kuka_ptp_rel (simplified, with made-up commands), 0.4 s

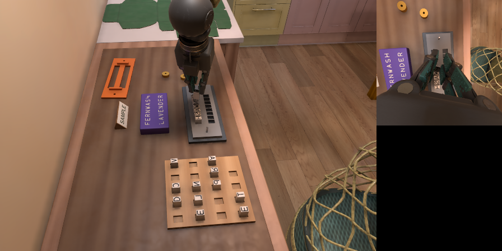R joints 122 13 50 100 -65 -77 -16, 704 -23 97, -4 -33 -94, -100 10 1, 15. Torso joints 528. Camera 630 606 555, 11 -71 -70, -99 -16 1

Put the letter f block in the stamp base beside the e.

PTP_REL {A1 -0.18, A2 3.50, A3 -0.92, A4 3.40, A5 -8.07, A6 3.24, A7 -13.22}
GRIP(10.1)
SET_torso({t1 1.6})
